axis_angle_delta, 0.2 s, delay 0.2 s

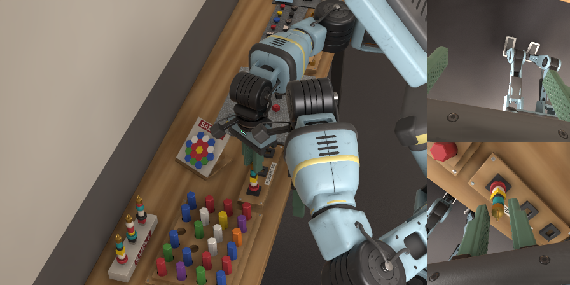R 518 79 923, -1 0 -100, 83 -56 -1, 23. L 355 293 1093, 0 0 -100, 0 -100 0, 110. Base. Camera 187 1230 2040, 26 -71 -66, -95 -30 -5

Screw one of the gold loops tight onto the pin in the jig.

right rotation: -0.01 0.03 -1.00 0.2; gripper: 0.0
base: 0.0 0.0 0.0
